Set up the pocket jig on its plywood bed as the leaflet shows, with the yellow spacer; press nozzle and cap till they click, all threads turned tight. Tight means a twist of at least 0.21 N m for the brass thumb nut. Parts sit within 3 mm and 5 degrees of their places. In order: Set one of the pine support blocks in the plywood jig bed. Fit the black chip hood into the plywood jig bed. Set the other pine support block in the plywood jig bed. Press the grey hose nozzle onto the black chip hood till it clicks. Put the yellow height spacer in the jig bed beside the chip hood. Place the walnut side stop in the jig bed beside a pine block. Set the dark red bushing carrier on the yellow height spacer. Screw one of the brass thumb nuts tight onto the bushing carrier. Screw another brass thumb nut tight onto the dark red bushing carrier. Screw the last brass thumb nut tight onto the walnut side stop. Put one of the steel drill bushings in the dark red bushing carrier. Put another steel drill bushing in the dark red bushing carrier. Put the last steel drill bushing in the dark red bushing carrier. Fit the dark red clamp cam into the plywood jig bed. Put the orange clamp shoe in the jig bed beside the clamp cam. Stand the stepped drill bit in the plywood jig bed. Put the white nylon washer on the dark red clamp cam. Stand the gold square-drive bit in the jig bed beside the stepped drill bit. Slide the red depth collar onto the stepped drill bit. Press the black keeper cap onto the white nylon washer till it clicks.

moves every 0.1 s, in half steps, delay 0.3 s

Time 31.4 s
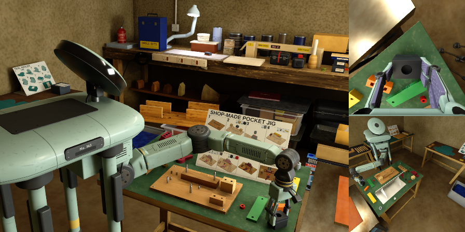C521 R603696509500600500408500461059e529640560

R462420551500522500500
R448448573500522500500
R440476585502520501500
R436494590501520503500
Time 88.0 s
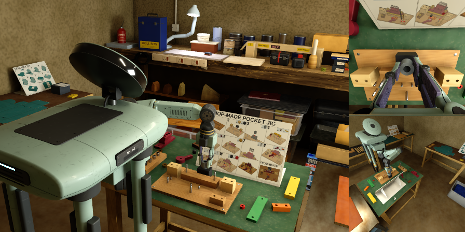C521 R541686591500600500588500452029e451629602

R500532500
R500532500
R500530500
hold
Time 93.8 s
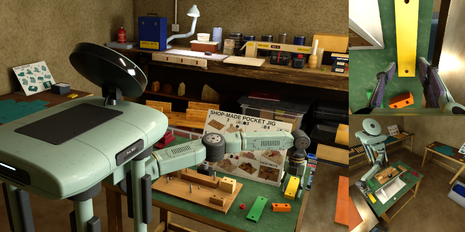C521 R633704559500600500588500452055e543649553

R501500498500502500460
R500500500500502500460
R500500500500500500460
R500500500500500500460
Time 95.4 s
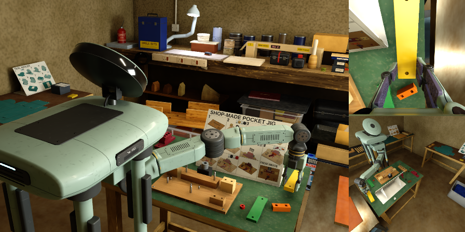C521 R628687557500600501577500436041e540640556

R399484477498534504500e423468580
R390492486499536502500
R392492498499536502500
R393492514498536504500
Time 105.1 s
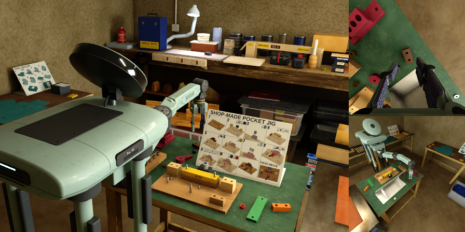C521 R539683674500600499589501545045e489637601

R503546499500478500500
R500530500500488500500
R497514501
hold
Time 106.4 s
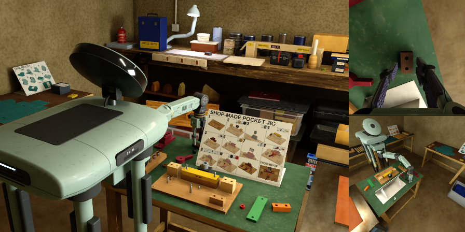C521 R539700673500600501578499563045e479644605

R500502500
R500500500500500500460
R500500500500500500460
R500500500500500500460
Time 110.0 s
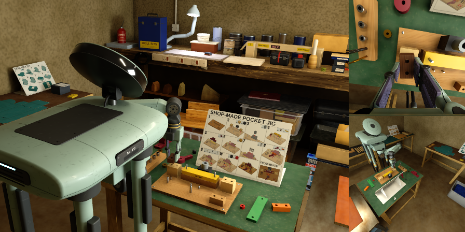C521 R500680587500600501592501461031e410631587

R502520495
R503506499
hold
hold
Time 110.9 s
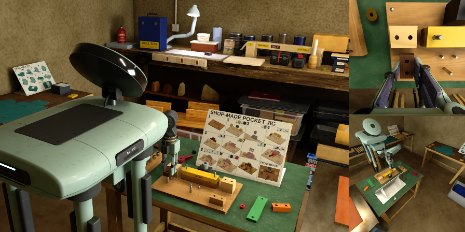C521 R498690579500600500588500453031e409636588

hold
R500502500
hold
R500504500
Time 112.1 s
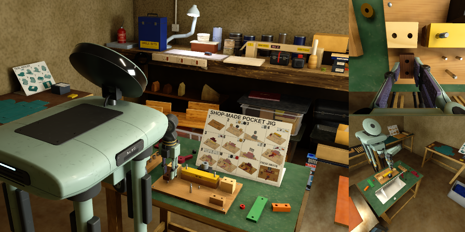C521 R498695578501600501588500453031e408638589

R500516500
hold
hold
R500502500500500500510
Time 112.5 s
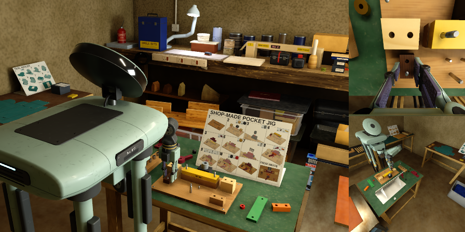C521 R499700578501600501588500453031e409639589

R500502500500500500508
hold
hold
R500494500
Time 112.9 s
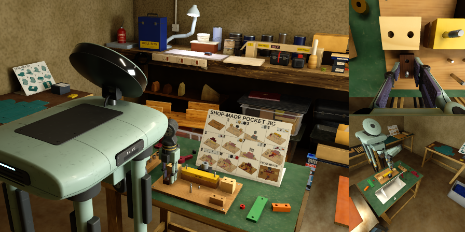C521 R499700578501600501588500453038e409640589

R500474500
R499448502500502500540
R498430514500514500540
R499426532500528500540
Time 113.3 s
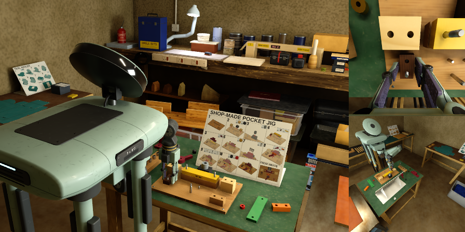C521 R499698578501600501588500453039e409638589

R499442556499536502540e503510508
R496464577499538502536e507516510
R495482590500538500500e501494498
R495492596502538501500e504496502
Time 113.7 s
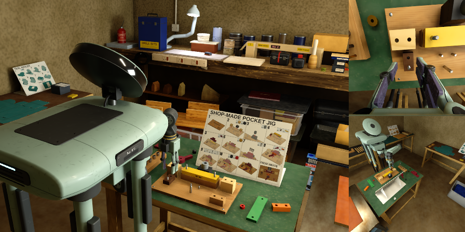C521 R498684583501600501581500441053e409637589

R496498594502538501500e509504509
R497502597502540501500e513492506
R497502597502540501500e515488506
R496500594502538501500
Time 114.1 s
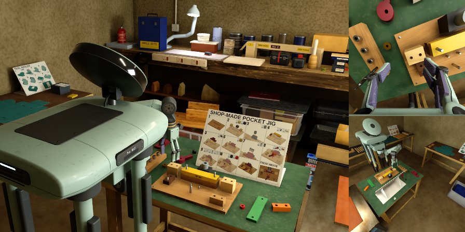C521 R497680604501600500558500419085e410637590

R497500597502538501500
R496502594502538501500
R496502592502538501500e529488513
R496500594503538499500e532482512
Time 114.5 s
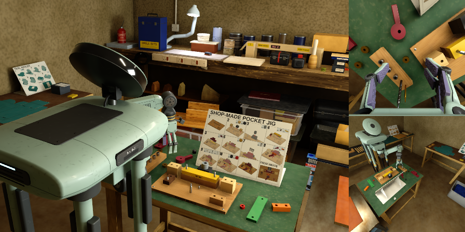C521 R496680623500600499535499406085e414637593

R496498594503536499500
R496502594502538501500
R496502592502538501500
R496502594502538501500
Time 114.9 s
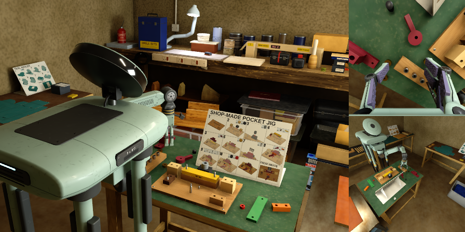C521 R495680643500600499507499400085e422637596

R497500597503538499500
R497502595503538499500
R497502595504538502500
R497504591504536502500
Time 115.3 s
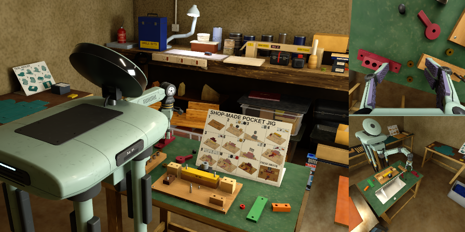C521 R494680665501600498476499403085e434639602

R498516565504528502500
R499526537504518502500
R499520517
R499508506
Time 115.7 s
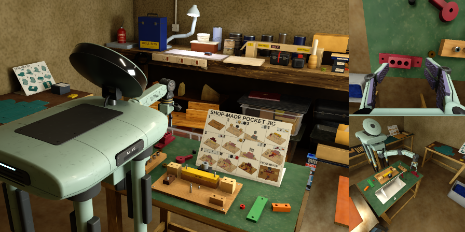C521 R494682683500600499452499412085e452640606

hold
hold
R500518500
R499536497
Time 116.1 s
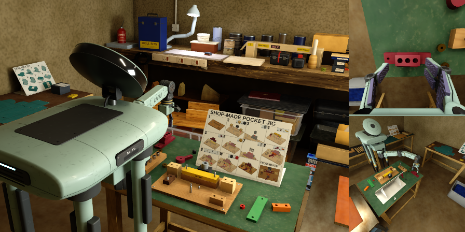C521 R494684685500600500449500414085e454641606

R497546497
R499544497
R500538500
R502526501
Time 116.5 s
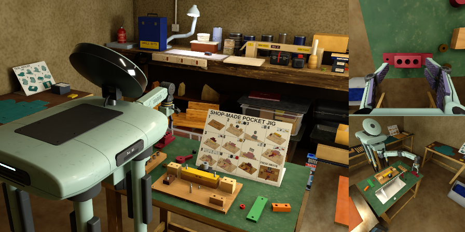C521 R493689685500600500449500414085e451644607

R502514501
R500504500
hold
R500500500501500498460
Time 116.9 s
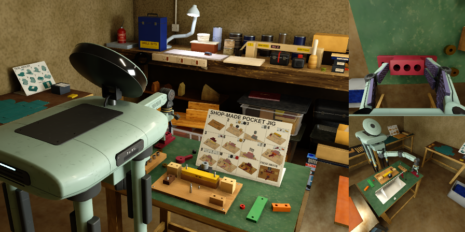C521 R493696685500600500449500414085e449647607

R500500500501500498460
R498500499500500500460
R500500500500500500460
R500500500500500500460
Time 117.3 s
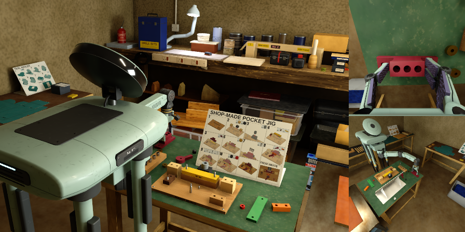C521 R493696685501600500449501414077e449647607

R500500500500500500490
R500500500500500500490
R500500500500500500490
R500496500
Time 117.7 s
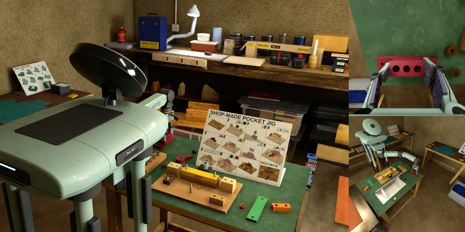C521 R493696685500600500449501414072e448647607

R501476498500494500500
R502450495500486500500
R510428478500476500500
R517422457500468500500
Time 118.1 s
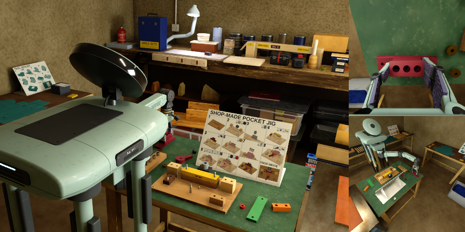C521 R493695685500600500451500413071e449646607

R525436434500464500500
R530456417498462499500
R533476412498462499500
R536484409498462499500
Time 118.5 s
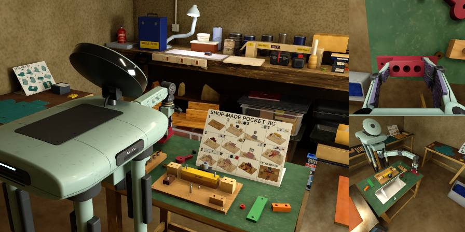C521 R496681678500600501468501405071e444639604

R538488405498462499500
R536488404498462499500
R536488404497462501500
R538488403496462498500
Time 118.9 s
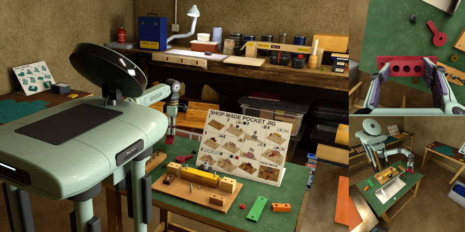C521 R503676659500600501496501400071e435635601

R538488405498462499500
R536488404498462499500
R538488405498462499500
R538488403498462499500
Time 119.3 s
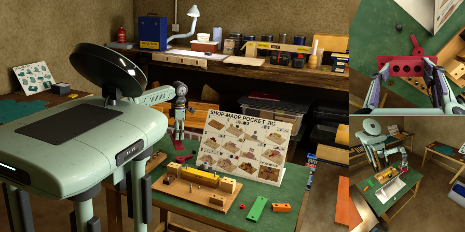C521 R511674639500600501524501403071e432630599

R538488405498462499500
R537486407498462499500e516476494
R537488407498462499500e524498506
R538488403498462499500e530494507
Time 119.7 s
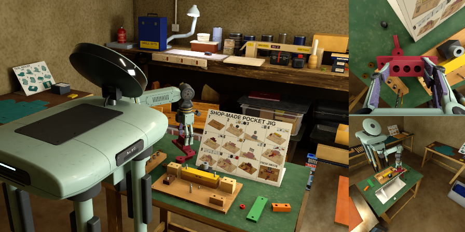C521 R519672618500600501550501414071e433624596

R537488407497464501500e534494508
R535488406498464499500e540494509
R534496414498466499500e540498509
R528502427498468499500e541508512
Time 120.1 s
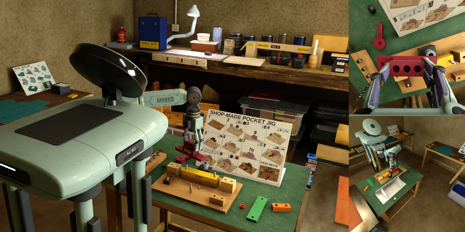C521 R528669596500600501575500434071e439622597

R519514456498480499500e529518513
R510524483
R503518497
R500506500500500500500
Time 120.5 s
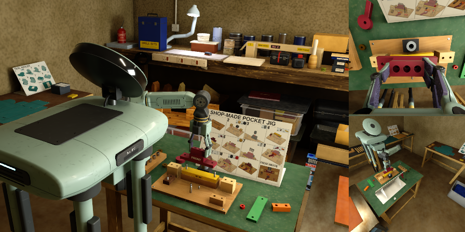C521 R533669581500600500587500451071e446623599

R500498500
hold
hold
R500502500500498500500
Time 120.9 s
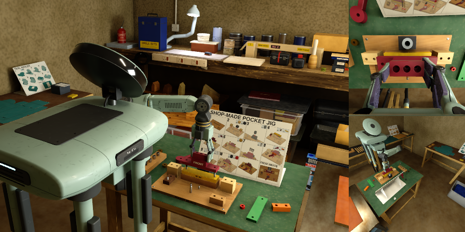C521 R534672580500600500588500452071e447624600

R503506499
R503506499
R503504499
R500502500502500501500
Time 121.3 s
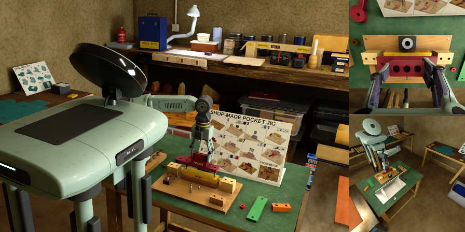C521 R535673580500600500588500453071e447624600

hold
R500500500
R500502500
R500504500
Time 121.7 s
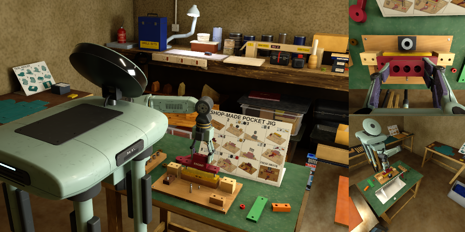C521 R535674580500600501588501453071e448624600

R500504500
R500506500
R500506500
R500502500
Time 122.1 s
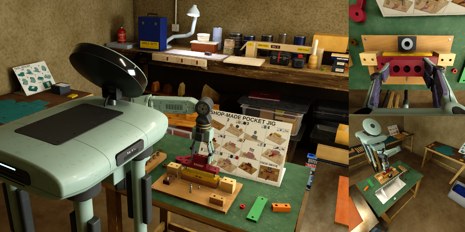C521 R535674580500600501588501452071e448624600

R500500500
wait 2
R500510500
R500520500
R500524500
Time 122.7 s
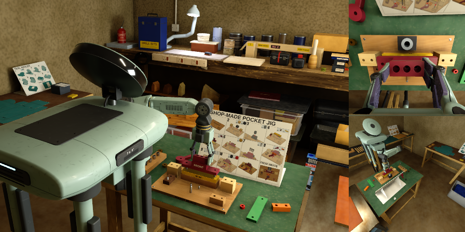C521 R535676580500600501588501452071e448625600

R500522500
R500512500
hold
hold
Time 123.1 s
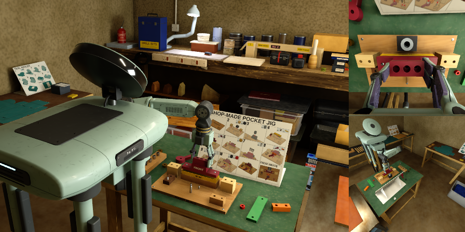C521 R535681580500600501588501452071e448627601

R500502500500500500510
R500502500500500500507
hold
hold
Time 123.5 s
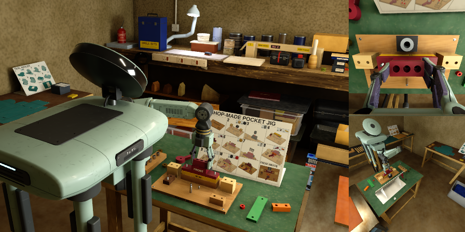C521 R535681580500600500588501453074e448627601

R500496500
R500474500
R498452504500500500461
R487444520
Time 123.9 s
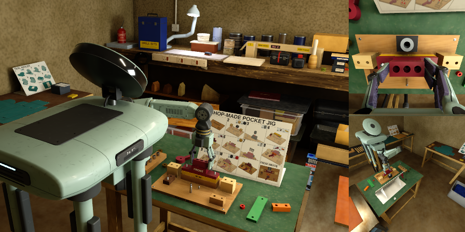C521 R535681580500600501588501453079e448627601

R474450539500498500500
R455474568499496502500
R442494586498496499500
R442508592500496500500e440532497
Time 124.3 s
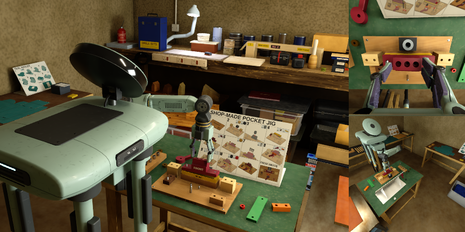C521 R533670584500600501588501453065e445623599

R442508592502496501500e447532496
R441508590502496501500e453524492
R440508591500496500500
R442508590500496500500
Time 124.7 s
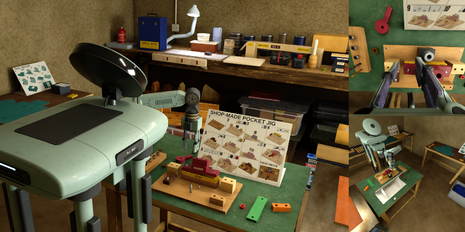C521 R518670605500600500590500456040e432629598

R443508589502496501500
R442508590502496501500
R442508590502496501500e481488487
R442508592502496501500e486482487
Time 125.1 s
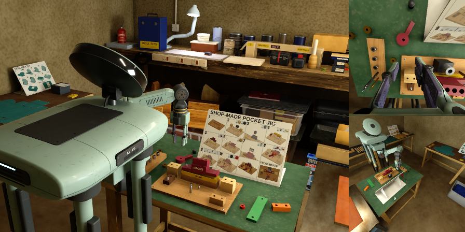C521 R507672622500600500591500459040e424633596

R443508589502496501500
R447524586500496500500
R449544580502496501500
R463570558502496501500
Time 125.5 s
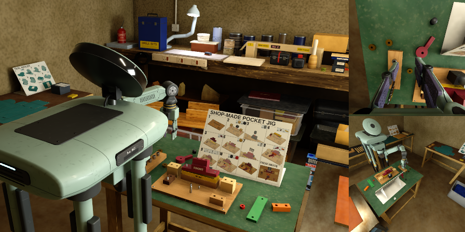C521 R493674644500600499592500462040e421633595

R477584538502496501500
R489580519
R498558505
R501530498
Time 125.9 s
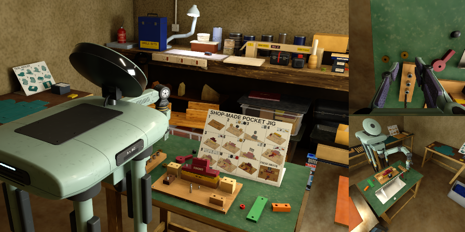C521 R486690656500600499593500464040e420640596

hold
R502500501500498500500
hold
hold
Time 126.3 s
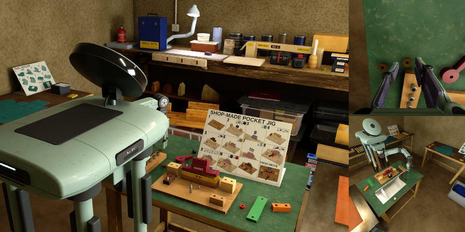C521 R486695656500600500593500464040e418644597

R500520496
R499538493501502498500
R498540495
R501530498
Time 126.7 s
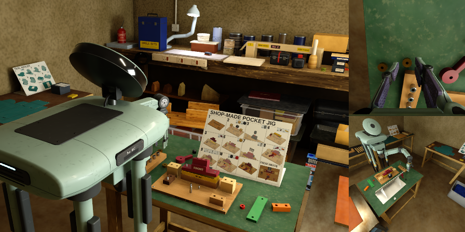C521 R486698655500600500594500465040e418645597

R500516500
hold
hold
R500500500500500500461
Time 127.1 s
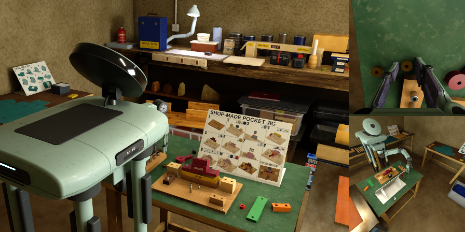C521 R486703655500600500593499464040e417648597

hold
hold
hold
hold
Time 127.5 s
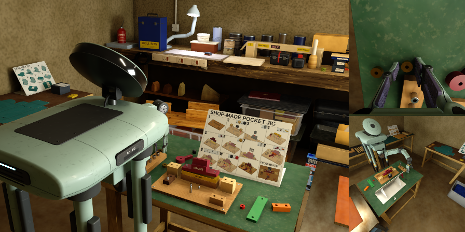C521 R486703655501600500593499464029e417648597

hold
hold
hold
R500496500
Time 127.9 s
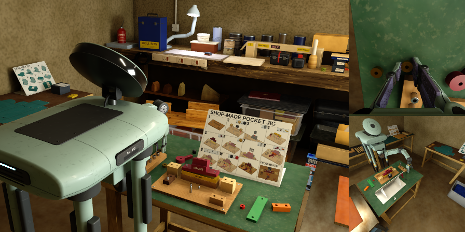C521 R486703655500600500593499464025e417648597

R500476500
R500448500
R500418500502506501500
R501398498502514501500
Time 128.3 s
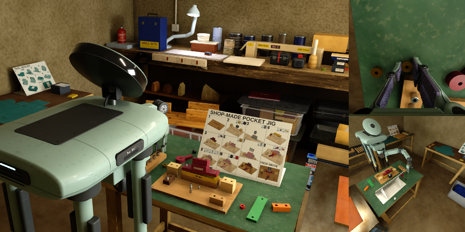C521 R486702655501600500593499464025e417647596

R505394493499520502500
R510396487497522501500
R526412466500520500500
R542428444500520500500
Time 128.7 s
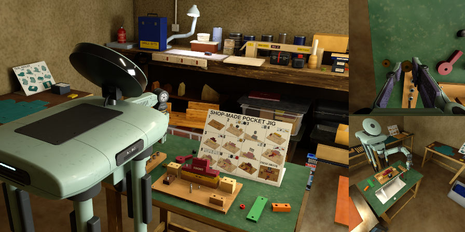C521 R486679654500600500589500454025e419637595

R556456428499522502500
R564480419498522499500
R567496414498522499500e515500506
R567500414498520499500
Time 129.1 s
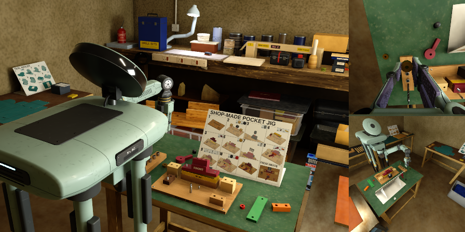C521 R494666644500600501582500442025e423629594

R567502414498520499500
R567500414498520499500
R564500415498520499500
R567500414498522499500
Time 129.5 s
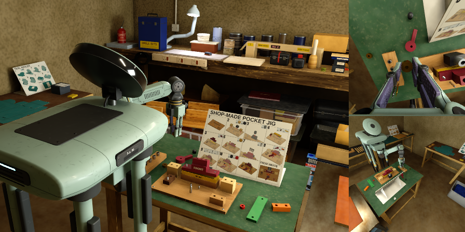C521 R509665625500600500572500430025e427628596

R566500415500522500500
R567500414500520500500
R566498415498520499500
R567500414498520499500
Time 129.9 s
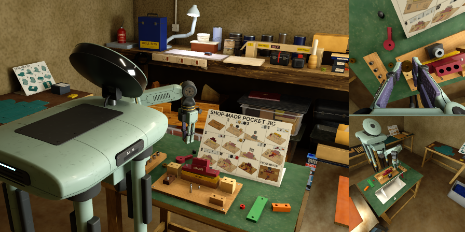C521 R525665604500600501558501418025e436625598

R566500415498520499500
R564502415498522499500
R562512418500522500500
R562526420500520500500
